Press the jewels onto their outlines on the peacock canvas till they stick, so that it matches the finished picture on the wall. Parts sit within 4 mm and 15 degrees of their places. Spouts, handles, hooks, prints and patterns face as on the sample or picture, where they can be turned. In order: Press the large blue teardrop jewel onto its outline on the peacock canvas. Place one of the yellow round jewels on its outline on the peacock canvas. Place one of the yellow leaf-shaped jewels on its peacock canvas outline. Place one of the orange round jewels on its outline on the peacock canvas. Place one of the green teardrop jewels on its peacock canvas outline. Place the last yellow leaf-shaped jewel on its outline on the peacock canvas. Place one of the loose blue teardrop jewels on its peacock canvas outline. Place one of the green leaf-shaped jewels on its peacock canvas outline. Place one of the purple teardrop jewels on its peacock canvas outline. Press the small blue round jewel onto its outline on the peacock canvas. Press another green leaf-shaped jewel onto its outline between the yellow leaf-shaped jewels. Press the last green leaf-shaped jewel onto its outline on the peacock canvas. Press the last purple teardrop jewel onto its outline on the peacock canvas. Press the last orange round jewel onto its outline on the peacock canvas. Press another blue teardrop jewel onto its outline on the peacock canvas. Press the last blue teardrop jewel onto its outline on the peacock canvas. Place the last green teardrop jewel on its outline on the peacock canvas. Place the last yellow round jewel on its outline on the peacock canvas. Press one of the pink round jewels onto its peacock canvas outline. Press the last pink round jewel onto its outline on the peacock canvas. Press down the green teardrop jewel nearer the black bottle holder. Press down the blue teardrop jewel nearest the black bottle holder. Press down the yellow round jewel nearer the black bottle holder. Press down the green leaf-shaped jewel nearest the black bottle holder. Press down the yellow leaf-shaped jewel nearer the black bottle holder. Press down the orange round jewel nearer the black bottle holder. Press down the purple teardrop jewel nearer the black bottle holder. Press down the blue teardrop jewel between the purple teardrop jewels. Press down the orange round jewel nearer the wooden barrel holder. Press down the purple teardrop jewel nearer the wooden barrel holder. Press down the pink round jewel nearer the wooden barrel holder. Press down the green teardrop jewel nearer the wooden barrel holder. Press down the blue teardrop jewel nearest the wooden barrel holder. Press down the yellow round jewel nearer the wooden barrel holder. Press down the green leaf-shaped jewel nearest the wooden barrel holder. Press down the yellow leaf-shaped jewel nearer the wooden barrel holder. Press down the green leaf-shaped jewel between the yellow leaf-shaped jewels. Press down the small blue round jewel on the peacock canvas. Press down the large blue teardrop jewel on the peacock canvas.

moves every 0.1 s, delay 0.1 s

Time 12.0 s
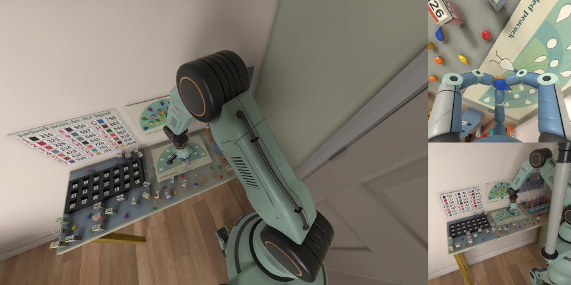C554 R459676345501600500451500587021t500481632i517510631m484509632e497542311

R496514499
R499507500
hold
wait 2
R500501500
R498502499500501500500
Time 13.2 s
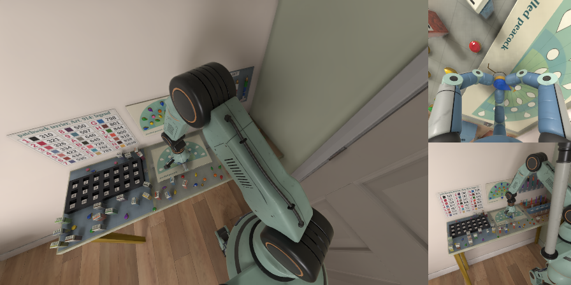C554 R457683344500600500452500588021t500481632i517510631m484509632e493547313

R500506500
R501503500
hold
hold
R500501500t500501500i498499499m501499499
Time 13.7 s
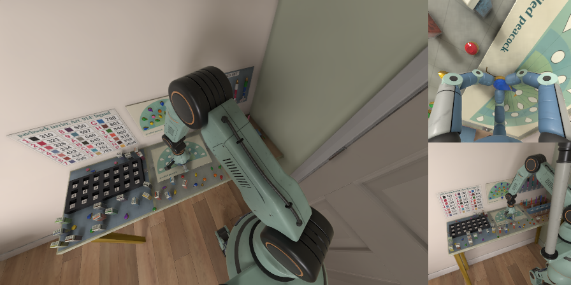C554 R456684344500600500452500588021t500481631i517510631m485509631e493548313

R500500500t500500501i499500500m500500501
Rt500498500i502501500m498501500
R500499500t500498500
R500495500
R501490500
R501491500t500499500m498501500
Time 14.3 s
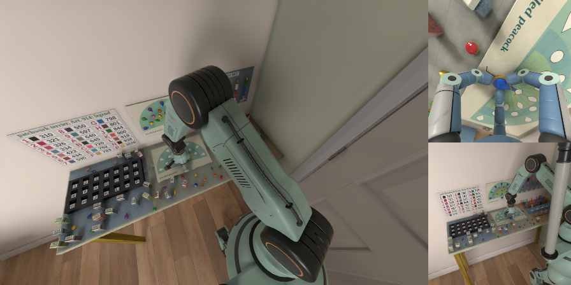C554 R457683344500600500452500588025t500479632i519511631m483510632e494546312

R500496500i500500501m498501501
Rt500499501m498501501
Rt500499501
hold
Ri501501500
R500499500t500501500i499500500m501500500
R501494500
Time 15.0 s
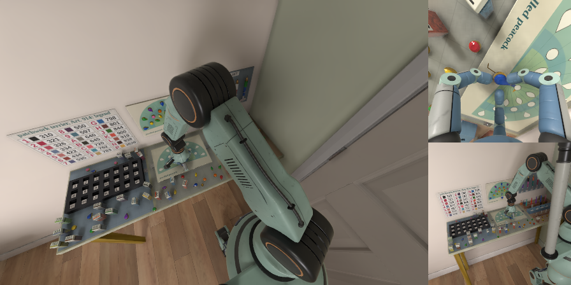C554 R457680344500600500452500588027t500478633i519511632m481511632e494545312

R503487499500501500500i499500500
R511479499
R523476498500502500500
R538480498500504500500
R551486497499505500500
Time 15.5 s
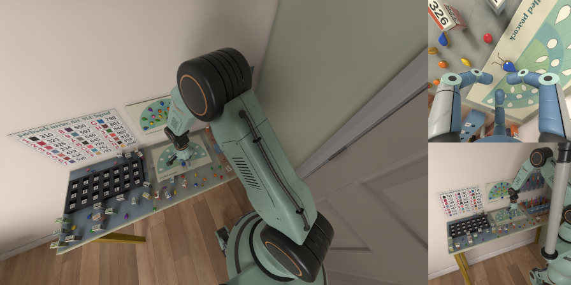C554 R470670343500600500456500590026t500479633i518511632m482511632e503535309

R557494496499506500500
R559499496500506499500
R560500496500506499500
R559500496500506499500
R558500496500506499500
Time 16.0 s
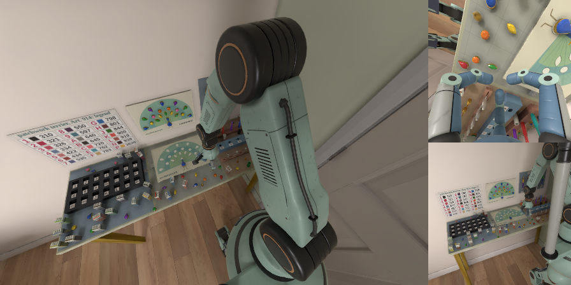C554 R499669342499600500466500594026t500479633i518511632m482511632e519527309

R559501496500506499500
R554503496500505499500
R549505496500505499500
R540508498500504499500
R529511499500503499500
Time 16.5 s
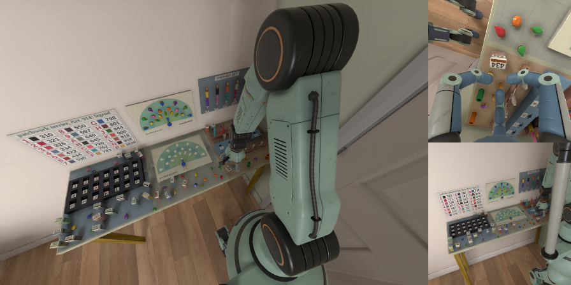C554 R527671340499600500475500597026t500479633i518511632m482511632e532525312

R516511499
R506509500
R502506500
hold
hold
